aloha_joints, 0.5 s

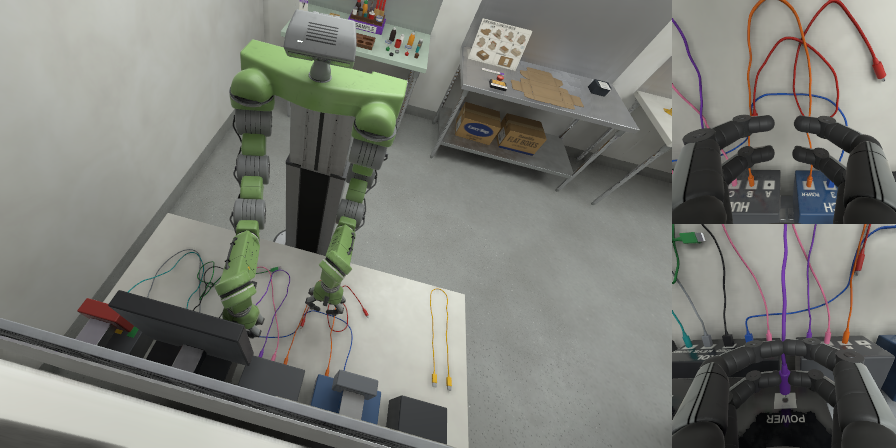R joints -18 50 18 46 121 145 49, 661 -14 169, 6 0 -100, -1 100 0, 0, tips 18 -6 131, 18 5 131, -18 11 129, -18 -10 129. L joints 0 -18 77 59 121 146 32, 506 199 104, 11 1 -99, -1 100 0, 19, tips 19 17 131, 18 -17 130, -18 -18 130, -18 17 131. Torso joints 723. Base. Camera 894 192 1124, -59 -3 -81, -24 96 14
[-0.001, -0.316, 1.342, 1.035, 2.111, 2.551, 0.552, 0.15, 0.019, 0.017, 0.131, 0.018, -0.017, 0.130, -0.018, -0.018, 0.130, -0.018, 0.017, 0.131, -0.314, 0.880, 0.320, 0.810, 2.107, 2.538, 0.853, 0.00, 0.018, -0.006, 0.131, 0.018, 0.005, 0.131, -0.018, 0.011, 0.129, -0.018, -0.010, 0.129, 0.723, 0.000, 0.000, 0.000]

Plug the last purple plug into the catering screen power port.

[-0.001, -0.311, 1.339, 1.032, 2.112, 2.549, 0.553, 0.15, 0.019, 0.018, 0.131, 0.018, -0.017, 0.131, -0.018, -0.018, 0.130, -0.018, 0.017, 0.131, -0.309, 0.952, 0.242, 0.790, 2.172, 2.445, 0.921, 0.00, 0.019, 0.017, 0.110, 0.018, -0.029, 0.097, -0.018, -0.022, 0.101, -0.018, 0.021, 0.102, 0.723, 0.000, 0.000, 0.000]
